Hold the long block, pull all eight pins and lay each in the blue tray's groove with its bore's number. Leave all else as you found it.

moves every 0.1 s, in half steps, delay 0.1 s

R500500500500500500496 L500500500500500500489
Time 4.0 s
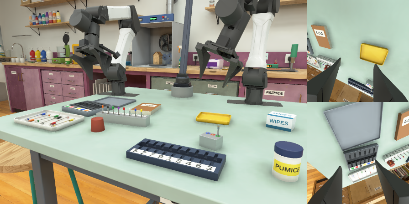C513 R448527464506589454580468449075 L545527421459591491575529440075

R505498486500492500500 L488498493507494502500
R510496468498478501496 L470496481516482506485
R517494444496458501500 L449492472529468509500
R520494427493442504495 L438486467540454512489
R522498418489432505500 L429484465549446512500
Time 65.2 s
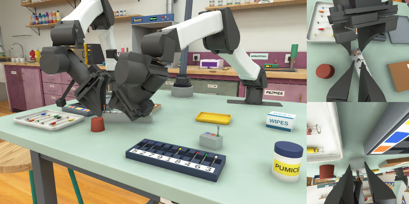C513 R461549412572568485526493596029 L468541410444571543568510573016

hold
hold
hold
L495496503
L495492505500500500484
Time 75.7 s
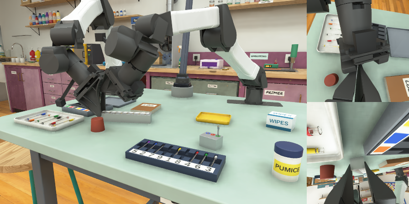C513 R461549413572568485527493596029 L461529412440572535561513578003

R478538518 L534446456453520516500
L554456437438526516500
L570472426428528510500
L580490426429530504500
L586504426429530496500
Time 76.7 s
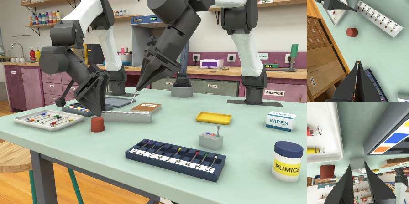C513 R461549413572568485527493596029 L492525382446583485584554502003

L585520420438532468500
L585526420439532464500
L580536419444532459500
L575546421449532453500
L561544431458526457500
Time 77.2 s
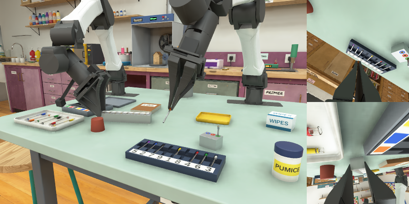C513 R461549413572568485527493596029 L511533363463582457589520460003

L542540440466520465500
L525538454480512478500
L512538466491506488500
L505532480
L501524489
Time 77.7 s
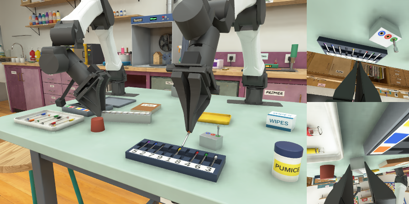C513 R461549413572568485527493596029 L518541352473578444585493448003

L500510492500500500500
L500502492
hold
hold
L495502495491500504500
L489504497482502509500
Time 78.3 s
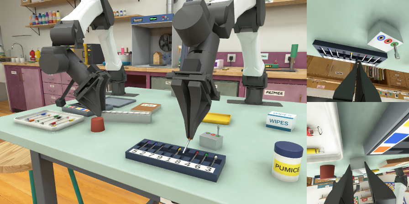C513 R461549413572568485527493596029 L518543351473579445585493448003

L495510495476500512500
L495512497476500512500
L496512493
L496512493
L498508494
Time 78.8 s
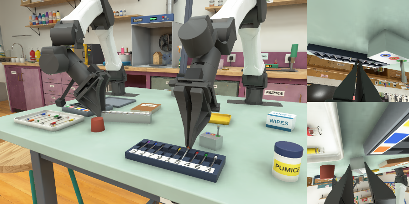C513 R461549413572568485527493596029 L517547350467568434586492449003

L501508496
hold
hold
L497494503491502504500
L495486505482504509500
L502498506
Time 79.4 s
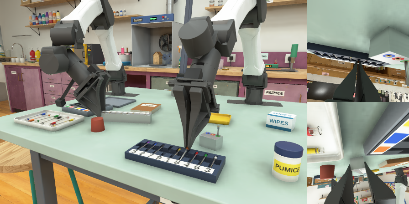C513 R461549413572568485527493596029 L516546349466566433585492448003

L499508502
L497506497
L499504496
L498504499
L496504499500500500500
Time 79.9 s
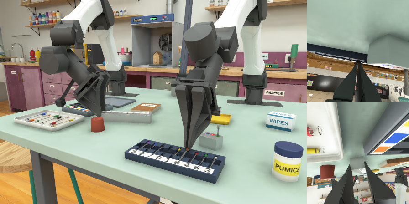C513 R461549413572568485527493596029 L517547349463560429585491449003

hold
hold
L497504495
hold
L498504494
L499504496
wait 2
L499504496500500500510
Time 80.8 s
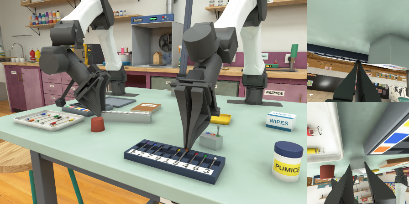C513 R461549413572568485527493596029 L516547349463560429585491448003

L498504499500500500509
R482534517 L496500501500500500503
R492516508503498505500 L500486508500500500500
R498496499498500499519 L502464522
R501494498 L510440537
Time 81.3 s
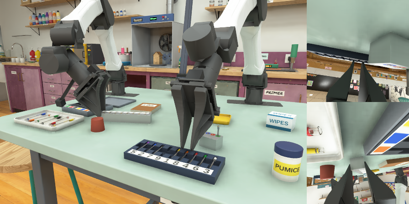C513 R461548412572568485527493596029 L516546349463560429585491448017

R500492500498500501500 L518424545
R485484500 L521428540
R480470503 L519446532
R470444506 L514472521
R464426505
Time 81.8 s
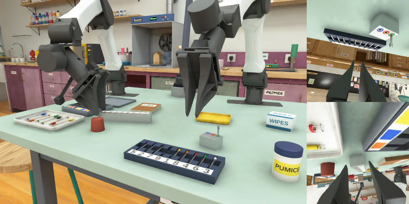C513 R460545413573567485527492596048 L520531357462559428585491448017

R468426504
R476442502
R486466502
R492482500
hold
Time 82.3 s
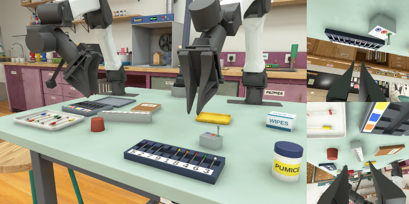C513 R454533414573567485527493596048 L520531358463559429585491448017

hold
hold
hold
hold
hold
